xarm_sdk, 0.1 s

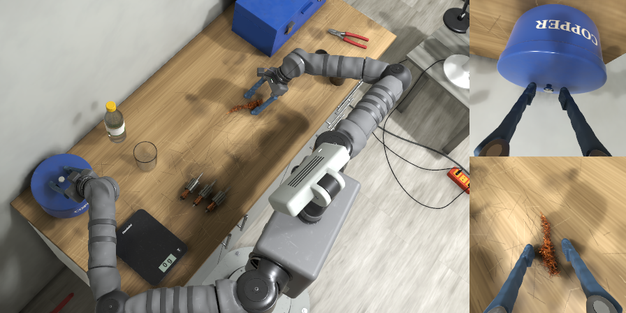R 379 -443 20, 37 42 -83, 75 -66 0, 60. L 749 188 110, 77 -5 -64, 7 100 0, 50. Camera 75 560 1688, 14 -42 -90, -87 -49 10
right.set_servo_cartesian([379.3, -443.2, 20.0, -180.0, -34.0, 48.7])
right.set_gripper_position(412)
left.set_servo_cartesian([748.6, 187.7, 110.4, -180.0, 50.1, 176.2])
left.set_gripper_position(343)

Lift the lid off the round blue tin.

right.set_servo_cartesian([379.2, -443.2, 18.7, -180.0, -34.0, 48.7])
right.set_gripper_position(343)
left.set_servo_cartesian([748.7, 187.8, 110.4, -180.0, 50.1, 176.2])
left.set_gripper_position(69)
